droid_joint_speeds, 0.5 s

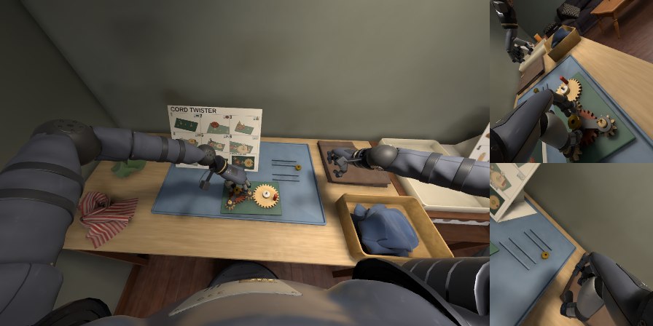R joints 96 84 -125 113 45 -35 55, 469 -408 144, 0 0 -100, 100 0 0, 18, tips 17 24 106, 17 70 108, 6 43 74, -10 40 66, -21 39 60. L joints 87 17 -126 86 -47 28 113, 454 -14 76, -1 1 -100, 21 98 1, 34, tips 15 -22 125, 24 -72 125, 6 -72 126, -10 -40 66, -22 -40 58. Torso joints 787. Camera 124 -8 691, 60 -7 -79, -12 -99 0

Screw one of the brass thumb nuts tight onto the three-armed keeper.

[0.00, 0.00, 0.00, 0.01, -0.01, -0.01, 0.01, 0.81, 0.000, 0.000, 0.000, 0.000, 0.000, 0.000, 0.000, 0.000, 0.000, 0.000, 0.000, 0.000, 0.000, 0.000, 0.000, 0.37, -0.26, -0.59, 0.31, 0.13, -0.87, 0.80, 0.65, 0.000, 0.000, 0.000, 0.000, 0.000, 0.000, 0.000, 0.000, 0.000, 0.000, 0.000, 0.000, 0.001, 0.002, 0.003, 0.000]
